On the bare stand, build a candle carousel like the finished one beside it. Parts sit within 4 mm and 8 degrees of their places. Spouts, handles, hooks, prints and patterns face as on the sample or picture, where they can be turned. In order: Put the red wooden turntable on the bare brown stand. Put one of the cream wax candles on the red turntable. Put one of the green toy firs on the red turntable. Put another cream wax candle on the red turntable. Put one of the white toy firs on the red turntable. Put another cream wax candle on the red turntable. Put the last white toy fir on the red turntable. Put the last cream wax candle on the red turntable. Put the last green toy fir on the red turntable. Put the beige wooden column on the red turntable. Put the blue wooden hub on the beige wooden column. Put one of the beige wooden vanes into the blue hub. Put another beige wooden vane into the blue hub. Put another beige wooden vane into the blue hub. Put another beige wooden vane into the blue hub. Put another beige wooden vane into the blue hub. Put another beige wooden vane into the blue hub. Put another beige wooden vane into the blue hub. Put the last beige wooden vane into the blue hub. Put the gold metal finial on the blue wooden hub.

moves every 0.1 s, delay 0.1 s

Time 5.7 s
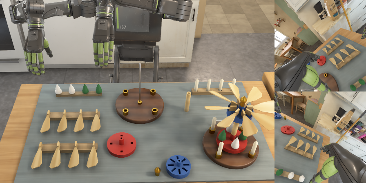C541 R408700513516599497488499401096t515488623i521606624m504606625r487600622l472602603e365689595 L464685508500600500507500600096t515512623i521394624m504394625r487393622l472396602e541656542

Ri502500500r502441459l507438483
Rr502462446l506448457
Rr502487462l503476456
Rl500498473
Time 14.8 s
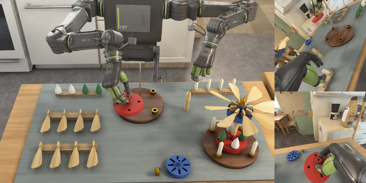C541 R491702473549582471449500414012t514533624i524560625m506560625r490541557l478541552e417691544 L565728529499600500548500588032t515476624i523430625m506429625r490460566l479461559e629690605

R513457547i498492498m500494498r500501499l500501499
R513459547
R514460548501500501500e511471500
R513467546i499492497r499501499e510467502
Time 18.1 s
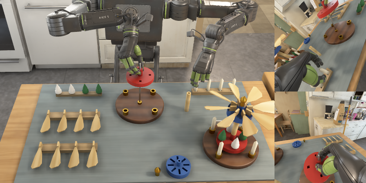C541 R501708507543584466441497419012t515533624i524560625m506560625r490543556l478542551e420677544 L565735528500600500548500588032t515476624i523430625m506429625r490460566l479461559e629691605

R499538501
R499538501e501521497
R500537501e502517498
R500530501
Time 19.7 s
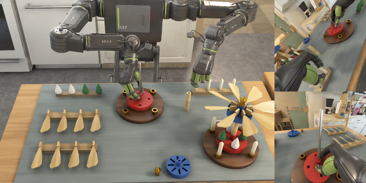C541 R501736507543584466441497419019t515530624i524564626m506563625r490543556l478542551e420691543 L565736528500600500548500588020t515470624i523436625m506435625r490460566l479461559e629691605

Rt500495500m500505500r500499504l500499504 Lt500496500i500504500m500504500
Rr500497504l501499503 Lt500496500i500504500m500504500
Rr500497504l500501504 Lt500495500i500505500m500504500
Rr500499504l501499504 Lt500495500i500505500m500504500
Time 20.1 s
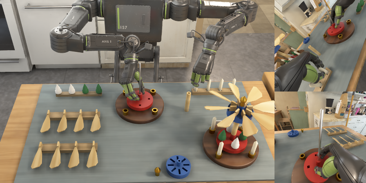C541 R501736507543584466441497419033t514523624i524571626m506570625r490541561l478540555e420691543 L565736528500600500548500588010t515465625i523440625m506440625r490460566l479461559e629691605

Ri500499500r500501503l501499504 Lt500500499i500501500m500505500
Rr500500502 Lt500495498i500502499m500501499
Rr500500502 Lt501489496i499504498m500503498r500500498l500500498
Lt501487496r500500497
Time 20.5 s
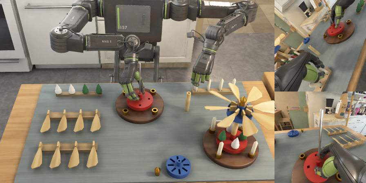C541 R501736507543584466441497419032t514523624i524570626m506570625r490540565l479539559e420691543 L565736528500600500548500588008t515465624i524442625m507442625r490460566l479461559e629691605

R499491501 L499491501t501489497l501500497
R498478501500499501500 L499477500t501491497m499504498r500500497
R489470505500493504500e486478505 L493467496t501491497i499505498m499505498r500500497l501499498
R475470510501484508500e467474513 L481464489r500500497l501500498
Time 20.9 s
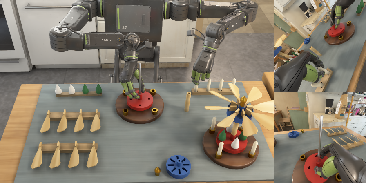C541 R501731507542584467443496418032t514523624i524570626m506570625r490540566l479539560e417686544 L565730528500600500548500588006t515463624i524442625m506441625r490460562l479460556e629690603

R464476513501477512500e450476522 L468468479t501490497r500500497l500500498
R459485514501473514500e446482529 L458475470l500500498e483493439
R459491515502471515500 L453482465r500499497l500500498
R461494516502471515500 L452487463l500499498
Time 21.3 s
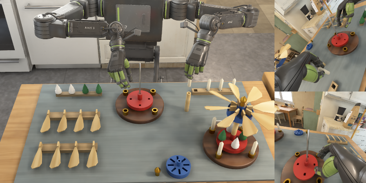C541 R485722513535592482476490403032t514523624i524570626m506570625r490540566l479539560e395678556 L550717517500600500548500588006t515463624i524442625m506441625r490460559l479460554e621687578

R463500517501471516500 L452493463t501489496i499506498m500506497l500499498
R464503517501470516500 L453495463t501488496r499499499
R463509517501470515500 L454501464t501487496i499507498l500499499e461494457
R462518518501471515500 L457509467r500499499
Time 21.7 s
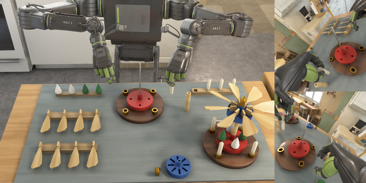C541 R468723520517599496522492403032t514523624i524570626m506570625r490540566l479539560e379678571 L529715500500600501548499588006t515462624i524442625m506442625r490459557l478459552e605685556

R469525515501477512500 L467516476r500499499
R483528508501485508500 L483523488
R495522504500492505500 L495519496499500500500
R501510502 L501509500
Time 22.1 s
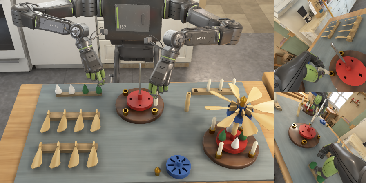C541 R456735525502600500550499414032t514523624i524570626m506570625r490540566l479539560e374683578 L517723491500600501548499588005t515462624i524443625m506442625r490458556l478458551e597687549

R501501501
L501499502
hold
hold
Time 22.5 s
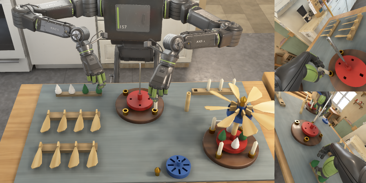C541 R457736525501600500551499414032t514523624i524570626m506570625r490540566l479539560e374683578 L517724491500600500548500588005t515462624i524443625m506442625r490458556l478458551e597688549

hold
R502499500 L502500501
hold
hold
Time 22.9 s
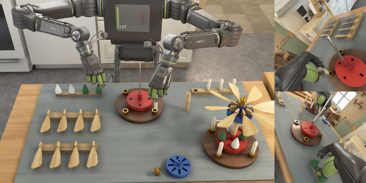C541 R457736525501600500551499414032t514523624i524570626m506570625r490540566l479539560e374683577 L518724491500600500548500588005t515462624i524443625m506442625r490458556l478458551e597688549

hold
L500500503498500501500
L499502506497500503500
L500503505
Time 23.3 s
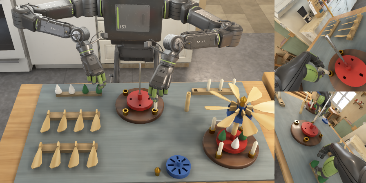C541 R457736525501600500551499414032t514523624i524570626m506570625r490540566l479539560e374683577 L517725492498600498548503588005t515462624i524443625m506442625r490458556l478458551e598689550

L500503502
L500503501
L500503501
L500504501
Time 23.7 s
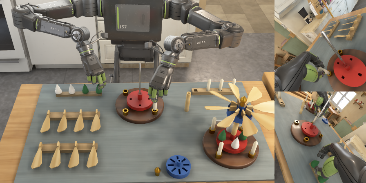C541 R457736525501600500551499414032t514523624i524570626m506570625r490540566l479539560e374683577 L517727493497600498548503588005t515462624i524443625m506442625r490458556l478458551e599690550

L500505501
L500506501
L501507501
hold
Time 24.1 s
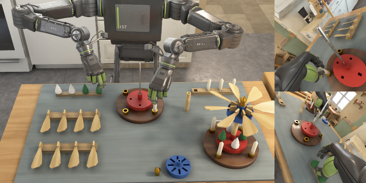C541 R457736525501600499551499414032t514523624i524570626m506570625r490540566l479539560e374683577 L517729492497600497548504588005t515462624i524443625m506442624r490458556l478458551e599691550

L501504501
hold
R501499501
R501500501
R500504500e500499500 L500505502
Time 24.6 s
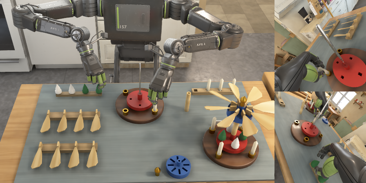C541 R457736525501600499551499414032t514523624i524570626m506570625r490540566l479539560e374683577 L517729492497600497548504588005t515462624i524443625m506442624r490458556l478458551e599691550

R498508499500500501500e501500499 L500508501
R498511499e502503498 L501509501
R500512500 L501509501
R501509501 L501510502
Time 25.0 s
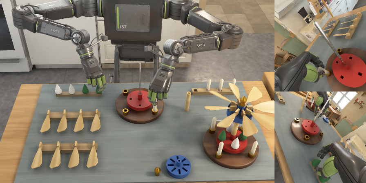C541 R456741525500600500551500414032t514523624i524570626m506570625r490540566l479539560e374684577 L517731492497600497548504588005t515462624i524443625m506442624r490458556l478458551e599692550

R500505501 L501510502
R500502501
hold
L501502501
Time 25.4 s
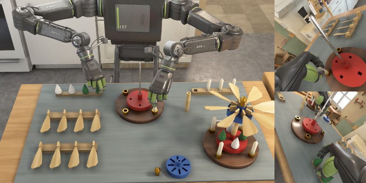C541 R456742525500600500551500414032t514523624i524570626m506570625r490540566l479539560e374685577 L517732492497600497548504588005t515462624i524443625m506441624r490458556l478458551e599693550

L501499501
L500498501
hold
hold
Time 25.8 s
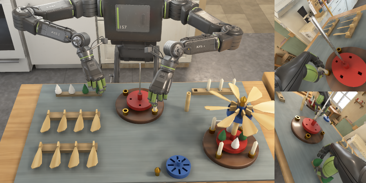C541 R456743525500600500551500414032t514523624i524570626m506570625r490540566l479539560e374685577 L517732492497600498548503588005t515462624i524443625m506441625r490458556l478458551e599693550

hold
hold
L500499502t501488496i498507497r500499499
R500499502
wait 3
Rt501505500i500493500m500495500 Lt500494498i499504499m500503499
Lt500499500i500500501m500501500
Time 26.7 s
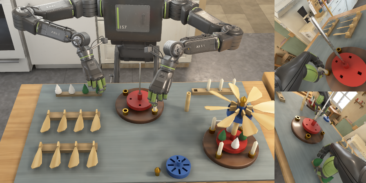C541 R456742525500600500551500414032t514523624i524570626m506570625r490540566l479539560e374685577 L517732493497600498548503588005t515462624i523443625m506441625r490457556l478458551e599693550

Rt500505500i500493500m500495500 Lt500502500i500498500m500498500
Rt500504500i500493499m500495500 Lt500504500i500496500m500496500
Rt500504500i500493499m500495500 Lt500512500i500489499m500489500r500501502l500501501
Rt500504500i499498500m500495500 Lt500513500i500486499m500487500r500502506l501503503
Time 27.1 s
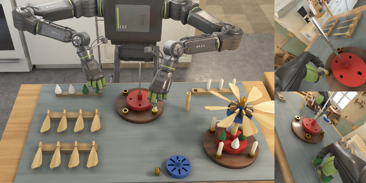C541 R456742525500600500551500414018t515529624i524561626m506563625r490540566l479539560e374685577 L517731493497600498548503588012t515466624i524439625m506438625r490457556l478458551e599693550

Rt500499500i499500500m500495500 Lt500509500i500492500m500493500r500501504l500501504
Rt500504499i499497499m500498499 Lr500503504l500501503
R500500501t501510497i499493498m500495497r500500498l500501498 Lr500501505l500500502
Rt502517495i499491497m499493496r500500497l501500497 Ll500500503
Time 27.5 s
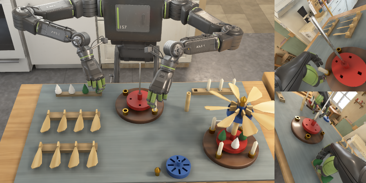C541 R456742525500600499551500414017t515529625i524560626m506561626r490540566l479539560e374685577 L517732493497600498548503588032t515476624i524429625m506429625r490460561l478460555e599693550

R500493501t501512497i499494498m499494497l501500497 L500491501
R500480500r500500497l501500497e501497500 L500477501r500500502l500500503e499487499
R506471494i499494498m500493497r500500497e507486493 L506468504500501500500r500500501
R515471483500499500500m500494498l500500498e515481482 L516466511500502500500l501500501
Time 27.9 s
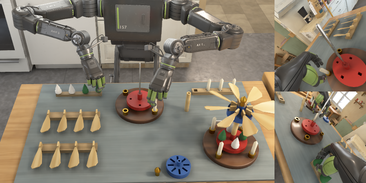C541 R457737524500600500551500414013t515532624i524559625m506561625r490540562l479539556e375682576 L517725493497600498548503588032t515477624i524430625m506429625r490460565l478460558e600688551

R526474472500497500500r500500497l500500498e524483472 L530472518500504500500l501500501
R536478465499496500500i498494498m500495498l500501498 L543481524500505500500
R542481464498493500500 L551489529501506499500
R545483467497489500500t501511497r500501498l500501498 L552494532501507499500
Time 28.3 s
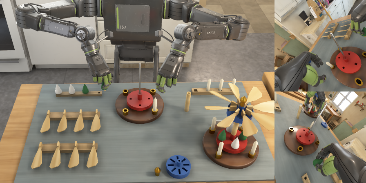C541 R469727511500600499555499417013t515532624i524558625m506560625r490540559l479540553e388676562 L532715501498600498553503585032t515477624i524430625m506429625r490460566l479460559e612686564

R547485471495484500500t501513496i499493497m500494497 L551499532501507499500
R549488474494479500500t501514496m500493497r500501498e540499473 L551502532501507499500
R547495480494478500500i498492498r500501499l500501499e538503477 L551504531501507499500
R543504489494479500500i498493498e534509481 L550507530501506500500
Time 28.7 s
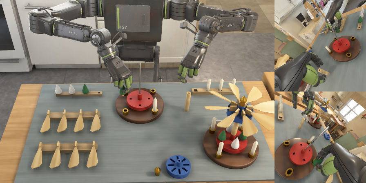C541 R490721498500600493575495434013t515532624i524558625m506560625r490541557l478541552e405676550 L555715515499600498562502578032t515477624i524430625m506429625r490460566l479460559e625689587

R532512496495484499500r499501499 L548510529501505500500
R516518501496491499500 L545514528501505499500
R503516503498496499500t502511497i499494498m500494498r500501499 L533518522501504499500
R499508502t501509498i499495498m500495498r500501499 L517521512500502499500
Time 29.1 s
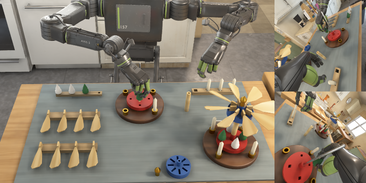C541 R502728496502599488587492451013t514532624i524558625m506560625r490542556l478541551e411681546 L576721527499600499568501573032t515477624i524430625m506429625r490460566l479460559e629689609

L506518505500501499500
hold
R499499501 L500501501
L500499501
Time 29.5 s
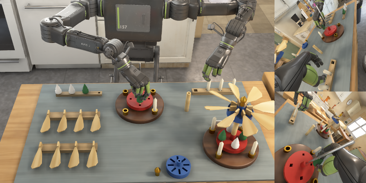C541 R502729496503599487587491452013t514531624i524558625m506560625r490543556l478541551e411682546 L579727528500600500569501572032t515477624i524430625m506429625r490460566l479460559e629689612

hold
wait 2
R498499501 L498498500
hold
hold
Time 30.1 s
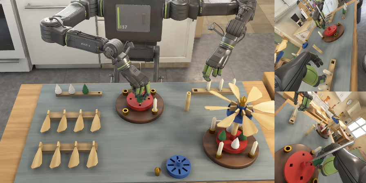C541 R502729496503599487587491452013t514531624i524558625m506560625r490543556l478541551e411682546 L579727528500600500569500572032t515477624i524430625m506429625r490460566l479460559e629689612

L499499501
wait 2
R499500502501500500500
R500501503502500500500
R500503503
R500503501
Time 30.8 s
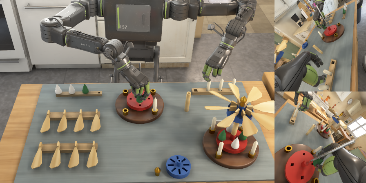C541 R502729497503599489587492452013t514531624i524558625m506560625r490543556l478541551e411682546 L579727528500600500569500572032t515477624i524430625m506429625r490460566l479460559e629689612

R499503501
R499503501
R499504501
R499504501
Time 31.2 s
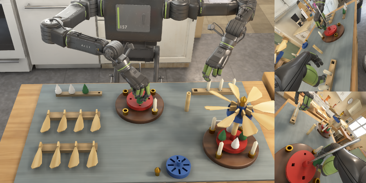C541 R502731497503599489587492452013t514531624i524558625m506560625r490543556l478541551e411684546 L579727528500600500569500572032t515477624i524430625m506429625r490460566l479460559e629689612

R499504501
R499504501t502510497
R499503501t502512496i499494498m500494497
Rt502514496m500493497
